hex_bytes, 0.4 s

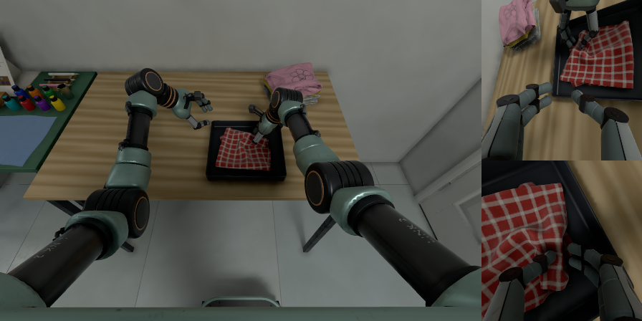R 60 649 577, -30 92 25, 43 -10 90, 18, tips 0 -18 144, 12 17 146, -12 18 146. L -117 539 571, 53 76 36, 1 42 -91, 29, tips 0 24 145, 12 -23 147, -12 -23 147. Base. Head 0 54. Camera 1478, 0 81 58, 100 0 0

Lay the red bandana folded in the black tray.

7FC7CF7FC800800800E8B8007E781F8007FC8138007F8818800800800800800800C32800800800800800800800800800800800800800800
